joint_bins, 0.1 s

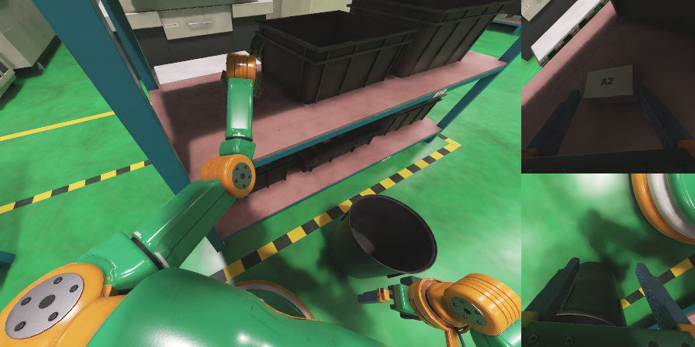R joints -14 50 5 143 56 -113 39, 218 -246 275, 0 0 -100, 0 100 0, 80. L joints 76 -17 28 57 -45 -70 161, 628 238 518, 76 33 -56, 14 -93 -35, 80. Torso joints 219. Camera 124 22 782, 59 19 -78, 30 -95 0

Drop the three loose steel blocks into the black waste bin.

128 128 128 128 128 128 128 255 126 129 129 134 125 126 129 254 128
